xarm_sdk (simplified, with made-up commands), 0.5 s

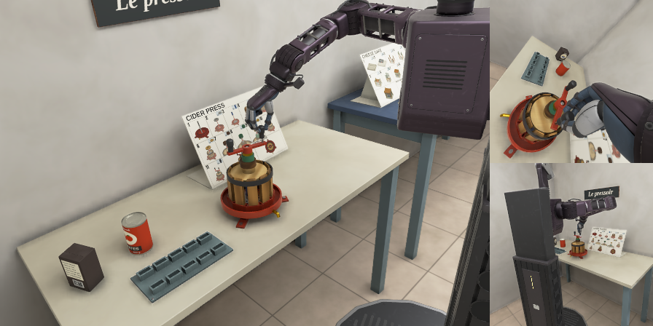R 491 -30 250, -1 0 -100, 70 72 0, 12, tips 12 27 104, 20 50 105, 4 52 105, -9 36 47, -19 35 43. Base. Camera 8 852 670, 47 -75 -47, -87 -49 -8
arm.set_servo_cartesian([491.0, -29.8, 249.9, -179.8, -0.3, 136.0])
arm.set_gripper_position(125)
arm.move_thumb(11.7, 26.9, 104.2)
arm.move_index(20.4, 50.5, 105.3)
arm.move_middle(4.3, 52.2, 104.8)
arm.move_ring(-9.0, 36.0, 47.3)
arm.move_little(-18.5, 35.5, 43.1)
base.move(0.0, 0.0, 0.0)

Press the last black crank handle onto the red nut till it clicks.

arm.set_servo_cartesian([491.1, -30.3, 239.9, -179.8, -0.4, 136.0])
arm.set_gripper_position(2)
arm.move_thumb(15.0, 48.5, 96.2)
arm.move_index(18.0, 39.0, 100.7)
arm.move_middle(4.3, 43.0, 100.7)
arm.move_ring(-9.1, 36.2, 47.2)
arm.move_little(-18.1, 35.0, 43.1)
base.move(0.1, -0.1, 0.0)
